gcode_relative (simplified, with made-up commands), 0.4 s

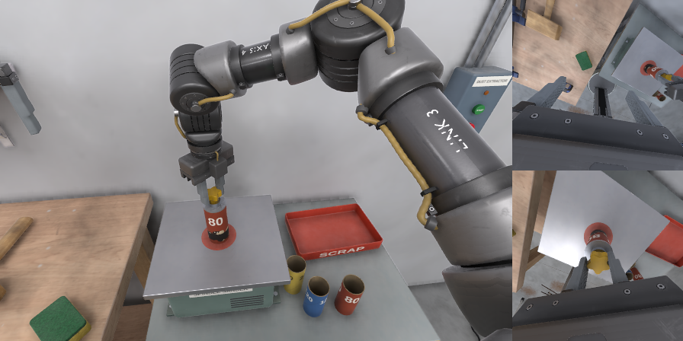R 571 -98 353, 0 0 -100, 44 -90 0, 35. L 568 212 582, 0 0 -100, 0 -100 0, 110. Base. Camera 131 -32 754, 74 -30 -61, -37 -93 0

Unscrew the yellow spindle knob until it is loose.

T1 G91 G1 X-0.8 Y-0.5 Z0.1 A0.0 B-0.1 C47.2 S0.4
